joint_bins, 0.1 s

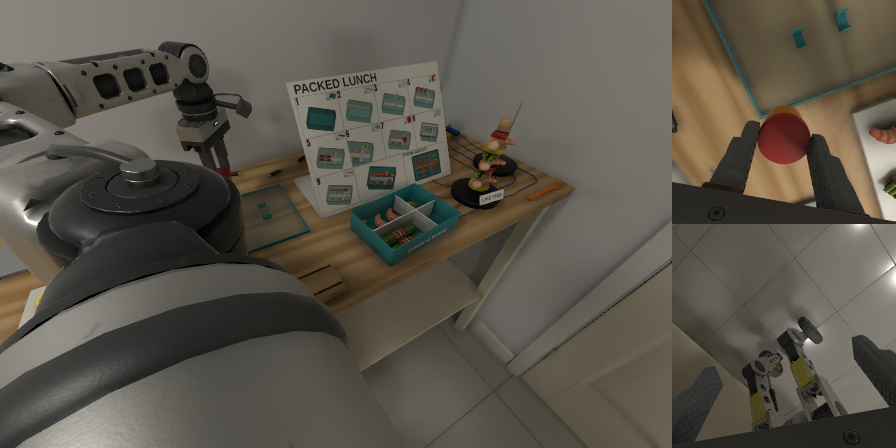R joints 149 64 -121 118 -59 100 -100, 330 -279 269, 0 0 -100, -50 -87 0, 110. L joints 82 125 -85 92 94 -88 -71, 125 653 110, 0 1 -100, -61 -79 -1, 41. Torso joints 407. Base. Head 59 43. Camera 83 72 426, 38 63 -68, 86 -51 0

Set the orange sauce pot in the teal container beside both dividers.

128 128 128 128 128 128 128 255 126 125 130 145 129 128 147 90 128 128 128 128 128 128
